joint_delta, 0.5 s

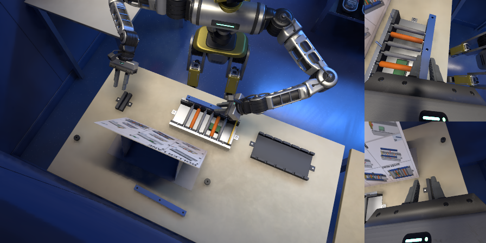R joints 108 103 -109 135 -127 61 51, 403 -403 1002, 70 -13 -70, -18 -98 0, 30. L joints 74 48 -85 109 -68 55 -53, 385 46 934, -14 -69 -71, -98 20 0, 21. Torso joints 407. Base. Camera 927 -18 1979, -39 -7 -92, -21 98 1

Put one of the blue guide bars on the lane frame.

L493503504495507498486479 B500500500
